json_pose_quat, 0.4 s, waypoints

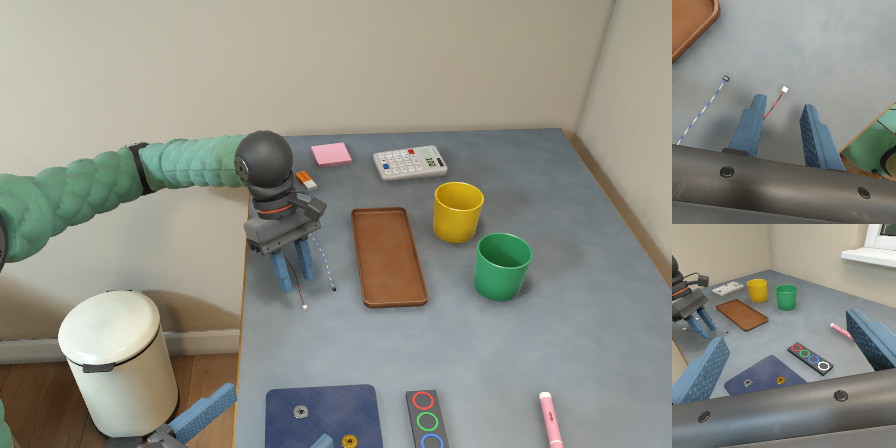R 570 21 260, 49 86 -13, 86 -47 18, 110. L 515 420 52, 26 -25 -93, -69 -73 0, 33. Camera 669 -288 759, -10 77 -63, 99 13 1
{"right": {"position": [0.570, 0.021, 0.260], "rotation": [0.277, -0.611, -0.435, -0.601], "gripper": 0.110}, "left": {"position": [0.515, 0.420, 0.052], "rotation": [0.069, 0.913, -0.364, 0.168], "gripper": 0.033}}

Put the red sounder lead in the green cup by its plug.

{"right": {"position": [0.569, 0.022, 0.260]}, "left": {"position": [0.528, 0.406, 0.025], "rotation": [0.068, 0.913, -0.364, 0.171], "gripper": 0.022}}
